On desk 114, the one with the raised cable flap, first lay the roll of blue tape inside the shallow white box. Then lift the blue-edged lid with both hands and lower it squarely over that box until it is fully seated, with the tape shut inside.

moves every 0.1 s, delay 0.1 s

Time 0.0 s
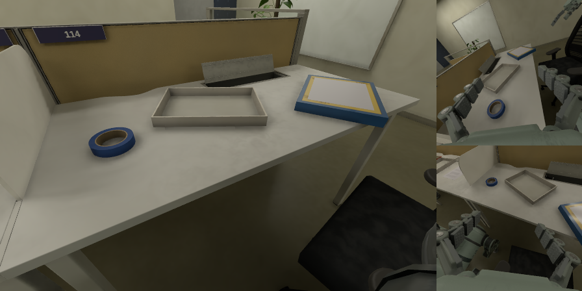C537 R577509310430555546566524572116e631554252 L432504300573514567565513426116e380575230

hold
R497495512500496499500 L500500502499498500500
R492488531500490497500 L500501504498496500493
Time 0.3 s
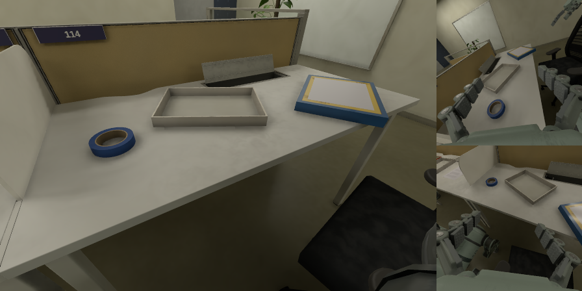C537 R576507314429556542562523575116e631552254 L432504301572515568567513427116e380575230

R492497541498494496500 L499501507496493499500
R498517540495506495500 L498501510494490499487
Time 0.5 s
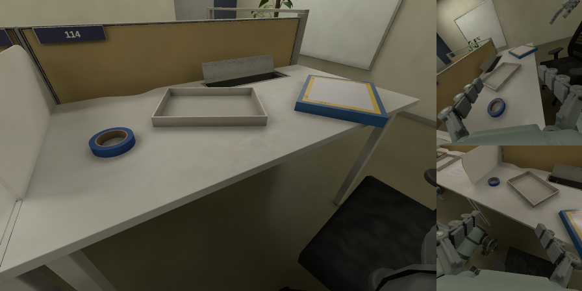C537 R574507321429558538560523577116e632547261 L432505302569516571570510429116e379574228

R503529536495514495500e501499493 L499502512493488499500
R505532535495517495500e500499493 L499503514492486499481
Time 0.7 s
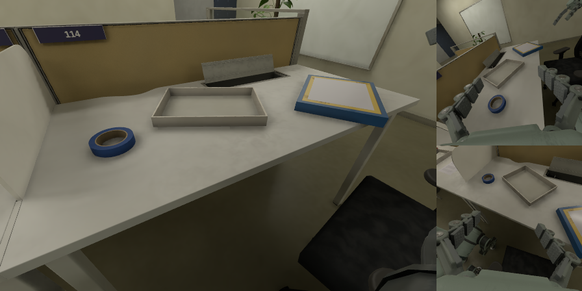C537 R575515331437564544570524567116e633546260 L432505306560521577578505438104e377571228

R507532536495517495500 L499503515491485498500
R509531536495517495500 L499503514492485498492
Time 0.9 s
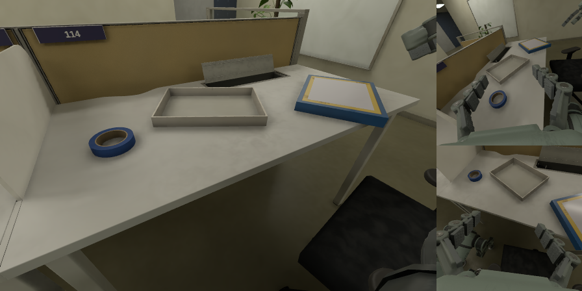C537 R576520338443567547577524560116e633545259 L432506308554524581583501445097e375567228

R510531536495517495500 L498505514492485499500
R511530537495516495500 L497506514491485499492
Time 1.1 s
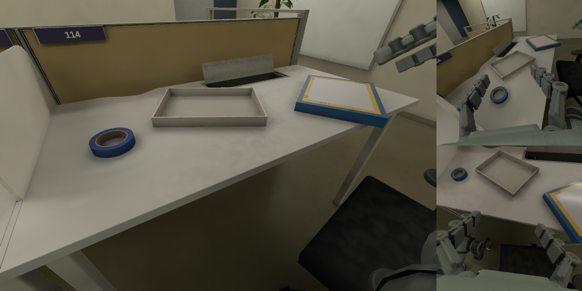C537 R579528348454572551586523546116e633543259 L431508312542531586590496457089e373562229

R513530537495516495500 L498507514491485499500
R515530538495517495500e500488513 L498508515492485499492
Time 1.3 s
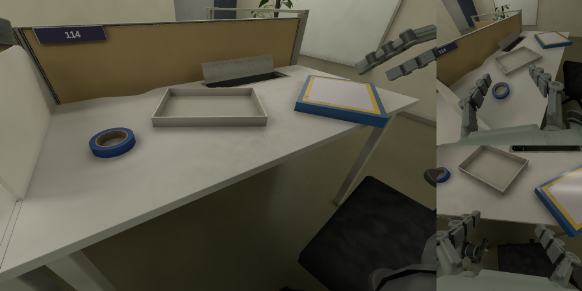C537 R582535356463576553591521535116e633540260 L431509316532536588595493469083e372558231

R517529538495517494500e500489516 L497509515492485498500
R518528539495516494500e499488520 L497511515491485498491
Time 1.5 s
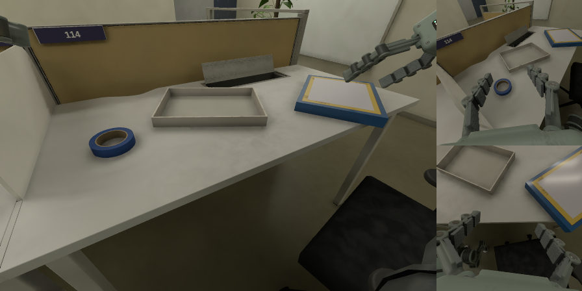C537 R584540362470579554595519525116e633537264 L430511318525540588597490477078e372554235

R519527538495516495500e498489522 L497512514491485499500
R521526538496516495500e496490525 L498513514492485499491
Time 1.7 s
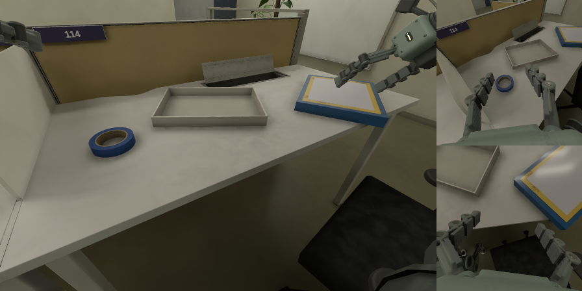C537 R589547373482583553598515510116e633534270 L429514322512547587599488493069e373550239

R522526538496516494500 L497515514492484499500
R523525538496516495500 L497517514491485499490
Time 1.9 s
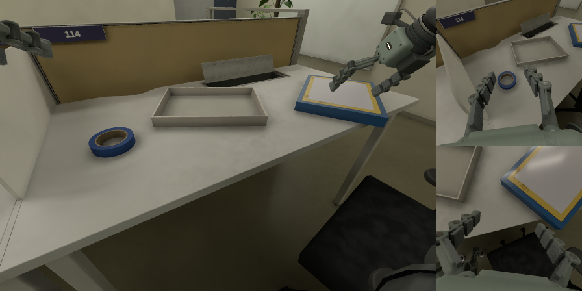C537 R593551379489585552599512501116e632532276 L429517325504551586599487503063e375547244

R524525538495516495500 L497518514491485498500
R525523538495516495500 L497519514492485499491e505484514
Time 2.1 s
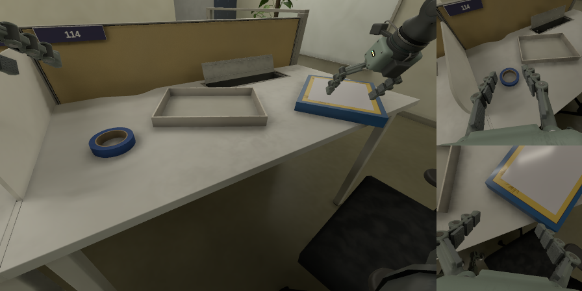C537 R598557388498587549599509489116e630531283 L428521328495557582598486515055e377545249

R523521535496514495500 L496522514492485499500e502477508
R521518530497512495500 L496524514491485498496e501477507
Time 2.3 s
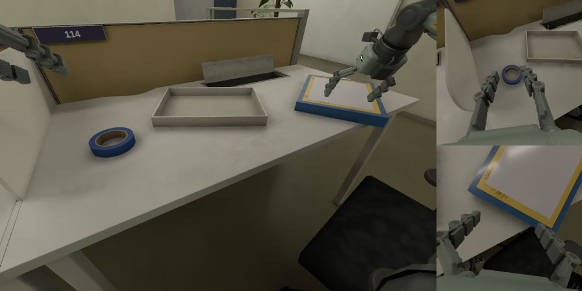C537 R603562396505589545598505479116e627530291 L427526331486562577595487527049e377540250

R517513523498510496500 L496526514491485498500e503476508
R513509517499507497500 L495529514491485499500e504478509
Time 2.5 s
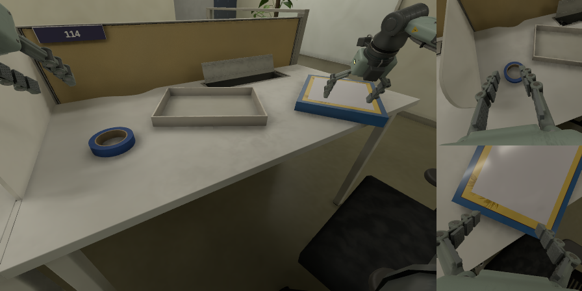C537 R607565401511590542596501471116e624530296 L426531334479568570591488539046e378534252

R508504510500504498500 L495530513492485499500e506480509
L495534513492485498500e508484511
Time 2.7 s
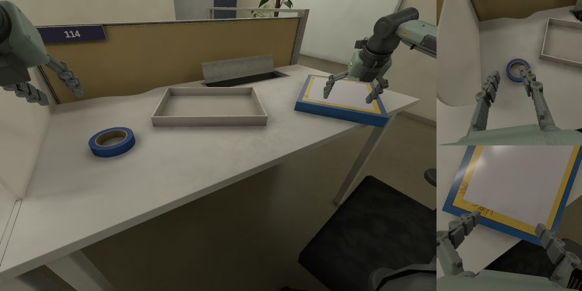C537 R609566404514590541595500468116e623530298 L425538337471572563586490551046e380530255

L495537514491486498500e510487513
L495540514491486498500e511491514
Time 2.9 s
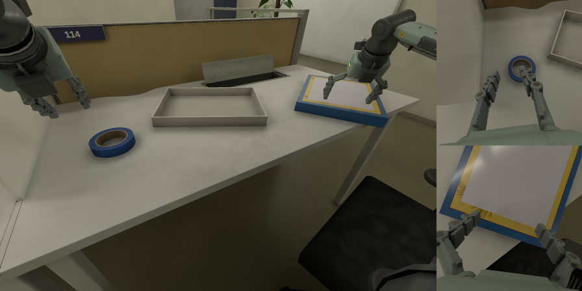C537 R609567404514590541595500468116e623530298 L424547341465577554579493561046e382527258

L494539513492486499500e512498515
L495536511493488499500
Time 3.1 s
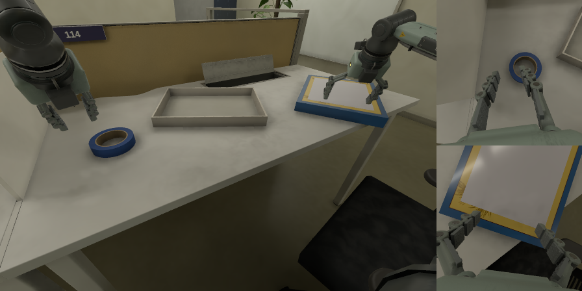C537 R609566403514590541595500468116e623530298 L423555344460580545572497569046e385526261

L497529509495491499500
L498521506497494499500e507504508
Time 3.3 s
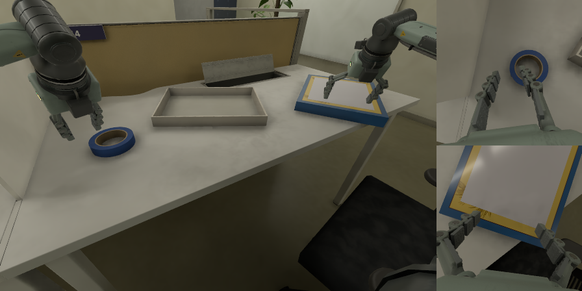C537 R609566403514590541595500468116e623530298 L422563346458583537565500576046e387528264

L498511503498496499500e503497503
L499503501
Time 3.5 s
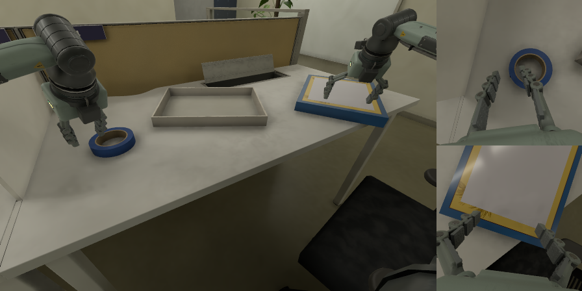C537 R609566404514590541595500468116e623530298 L421565347457583535564500577046e388528265

hold
L501500500
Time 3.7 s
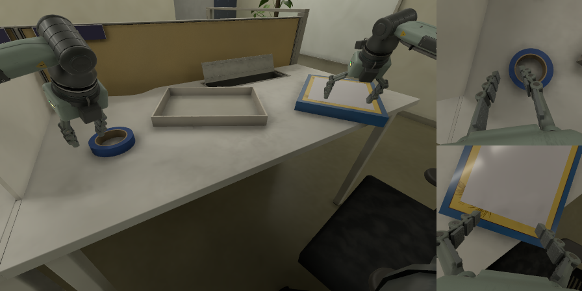C537 R609566404514590541595500468116e623530298 L421565347457583535564500577046e388527265

hold
R500504501 L499504501
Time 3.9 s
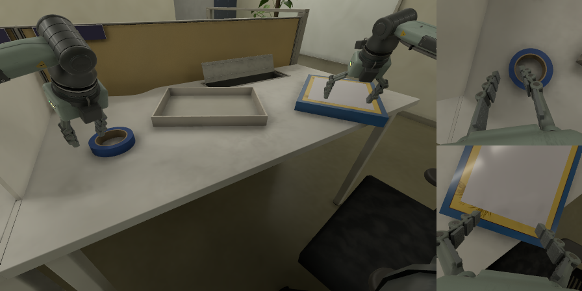C537 R609566404514590541595500468116e623530298 L421565347457583535564500577046e388527265

R501508501 L498510503
R501511501 L497516504
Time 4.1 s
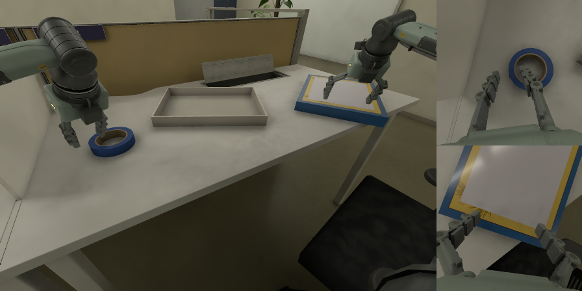C537 R609568404514590541595500468116e623530298 L421567347457583535564500577046e388528265

R501511501 L497518505
R501510501 L497517505
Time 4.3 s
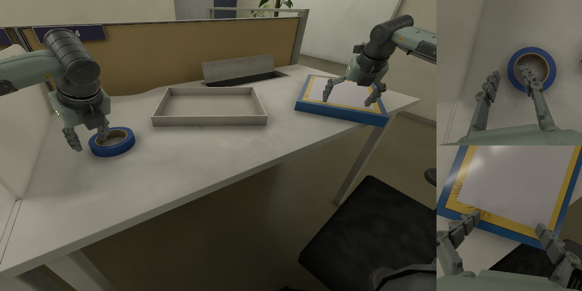C537 R609570404514590541595500468116e623530298 L420571348457583535564500577046e388530265

R501510501 L498515504500501500500
R501508500 L499509502
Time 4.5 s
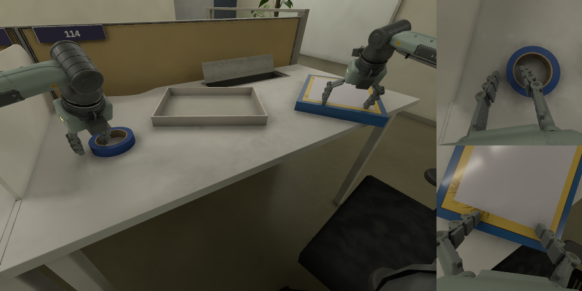C537 R609571405514590542595500468116e624530298 L420575349458583535564500577046e389532266

R501507500499501500500
hold
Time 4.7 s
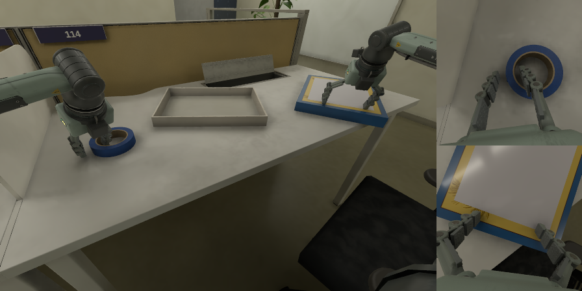C537 R609571405514590542595500468116e624530298 L420575349458583535564500577046e388533266

L501500501500500500463
hold
hold
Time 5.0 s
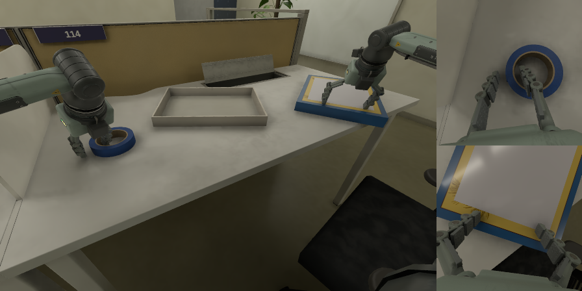C537 R609571405514590542595500468116e624530298 L420575349458583536564500577046e388533266

hold
hold
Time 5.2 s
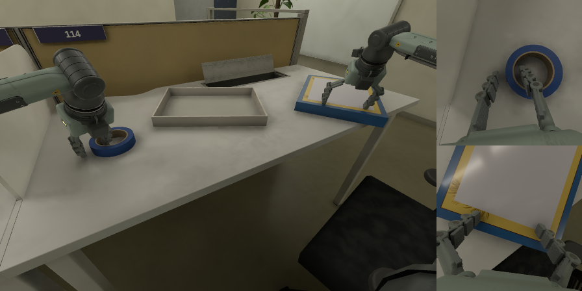C537 R609571405514590542595500468116e624530298 L420575349458583536564500577039e388533266

hold
hold
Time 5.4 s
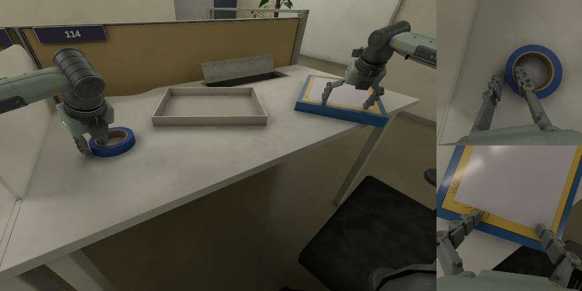C537 R609571405514590542595500468116e624530298 L420575349458583536564500577019e388533266

hold
R500507500 L500499500
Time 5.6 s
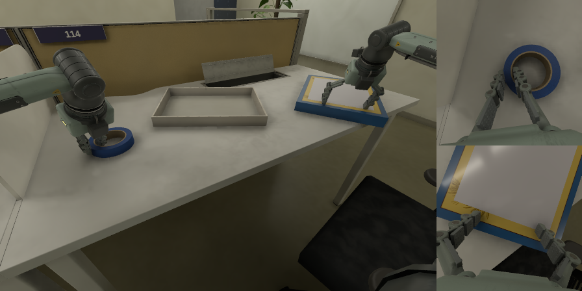C537 R609571405514590542595500468116e624530298 L420575349458583536564500577018e388533266

R496507499500504500500 L500491501
R490507498500507500500 L500481501
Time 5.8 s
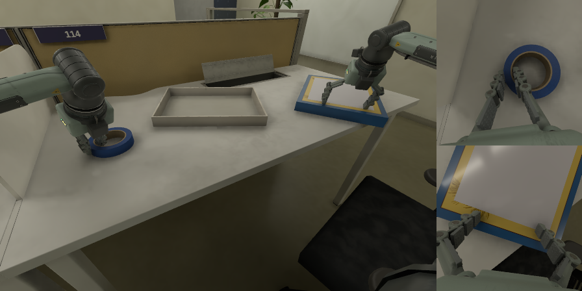C537 R609571404515590542594500466116e624530298 L420574349458583536564500577018e388532266

R482507497499510501500 L502471502
R476507496499513501500 L505466506500502500500
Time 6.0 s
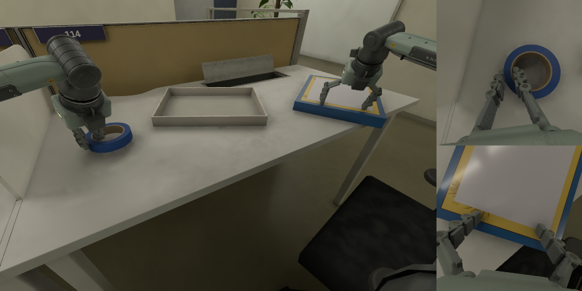C537 R606571404518590541592500460116e623530300 L420567350458583536564500577018e389529266

R473507494499514501500 L515473519500506500500
R471507493499514501500 L525485532501510501500
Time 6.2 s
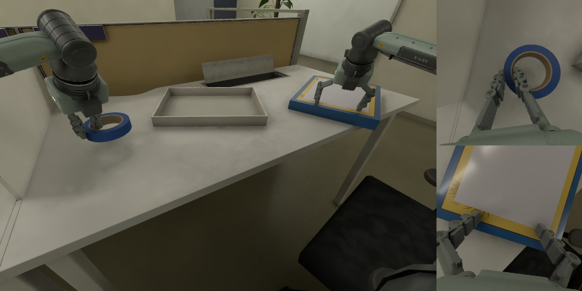C537 R600571402522590538587500450116e621531303 L423561353460584537567500574018e392525269

R471507492499515501500 L531495539501513501500
R470507491499515501500 L533500540501515500500
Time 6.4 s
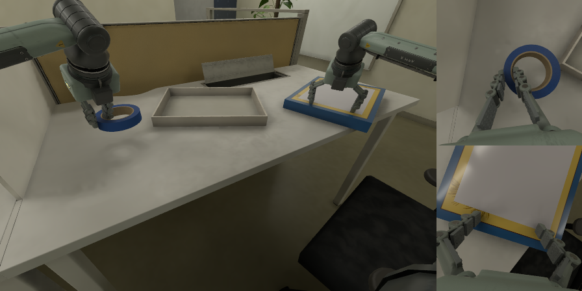C537 R592571400527590535579500439116e619531306 L431559364464583542576501565018e398524274

R470507490500514501500 L534502541501515500500
R471507490500514501500 L533503541501514500500
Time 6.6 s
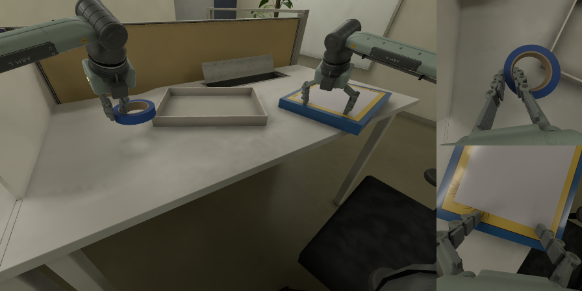C537 R586571398531590532572500431116e617531309 L439560373468583545583501556018e404524278

R471507489499514501500 L533504541501514500500
R471507489499515501500e486499518 L533505541501515500500
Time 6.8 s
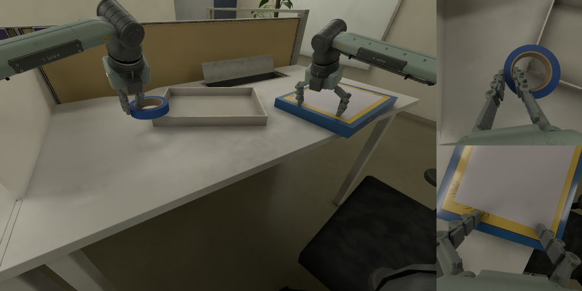C537 R582571396533590529566500425116e614532313 L444560379472583547587501550018e412524283

R472507489500515501500e486499517 L533505541501515500500
R473507489500514501500e486501516 L532505540501514500500
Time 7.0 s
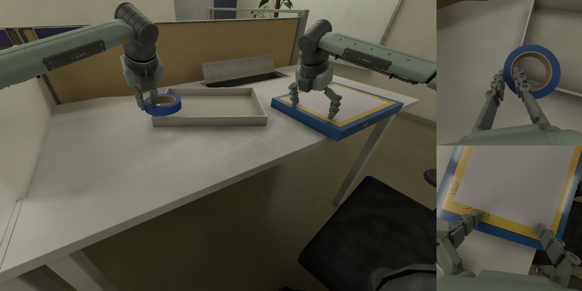C537 R576572394536590525557500418116e610532317 L451562388478584550592501540018e420525287

R474507489500513501500e486502515 L529506536501512500500
R477507490500512501500e488500514 L525505530502510500500
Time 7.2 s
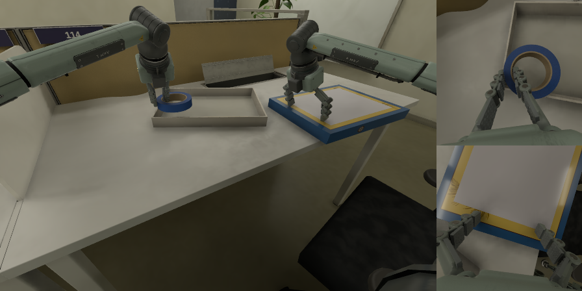C537 R569572391539590521546500411116e607532320 L459563397483584552596501530018e430525290

R483507492499509501500 L518503522502508499500
R488507494499506501500 L512503515501506500500
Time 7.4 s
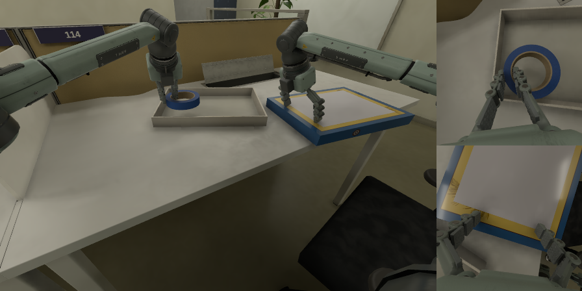C537 R566572389540590518541500409116e604531322 L462563401487583554597500524018e436525291

L505502508
L502501503
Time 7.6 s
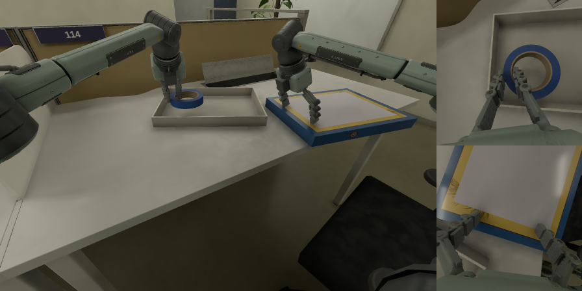C537 R565572389540590517540500408116e604531323 L463563402487583554597501523018e439525292

R499507500500500500500
hold
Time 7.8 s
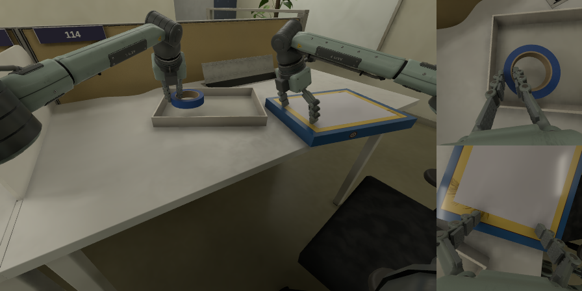C537 R565572389540590518540500408116e604531323 L463563403487583554597501523018e439525292

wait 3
L500502501
L500502502
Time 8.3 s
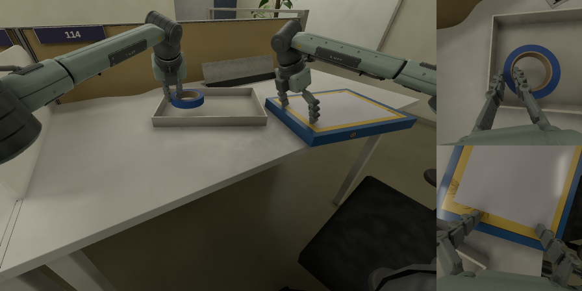C537 R565572389540590518540500408116e604531323 L463563403487583554597500523018e439525292

hold
L500501501500500499500
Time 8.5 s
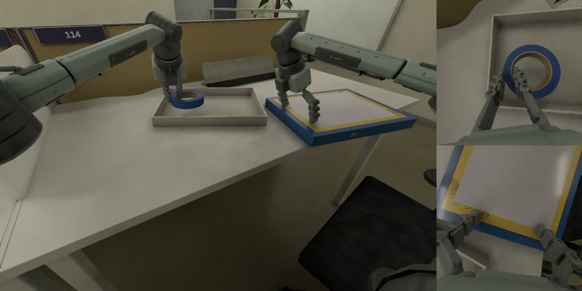C537 R565572389540590518540500408116e604531323 L463564403487583554597500523018e440525292

hold
hold
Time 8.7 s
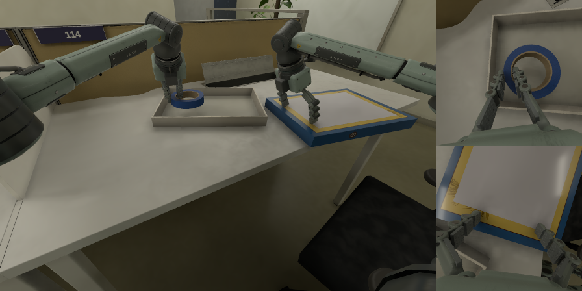C537 R565572389540590518540500408116e604531323 L463563403487583554597500523018e439525292

R499504500 L500505501
R499500500 L500512501
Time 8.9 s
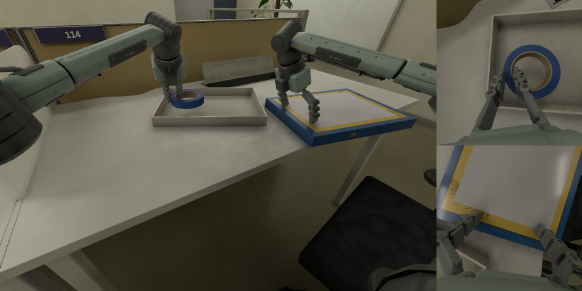C537 R565572389540590518540500408116e604531323 L463564403488583554597500523018e439525292

R499495500 L500518500
R500492500 L500520500
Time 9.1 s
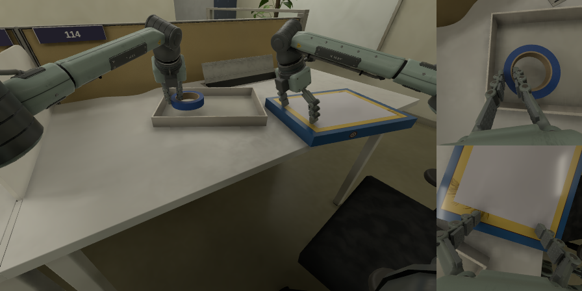C537 R565571389540590517540500408116e603531323 L463568403487583554597500523018e438527291

R500490499 L500519500
R500490500 L500516500500500500524
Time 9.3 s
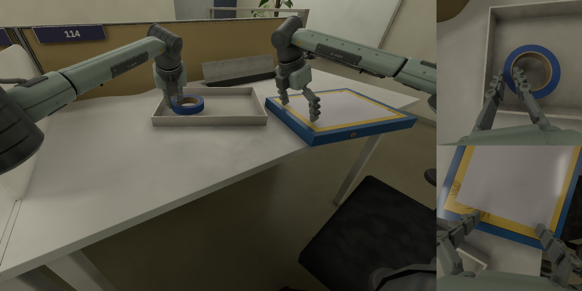C537 R565569389540590517540500408116e603531323 L463572403487583554597500523018e438530292

R500493500 L500510500
R500497500 L501504500
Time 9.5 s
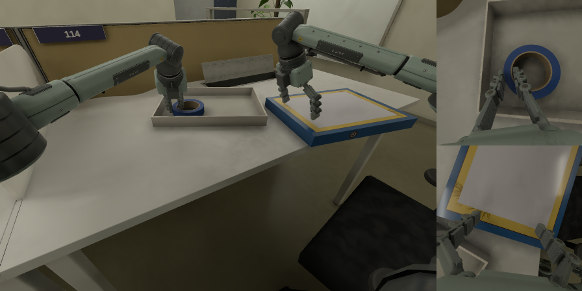C537 R565567389540590518540500408116e603530323 L463575403487583554597500523018e438531292

hold
hold
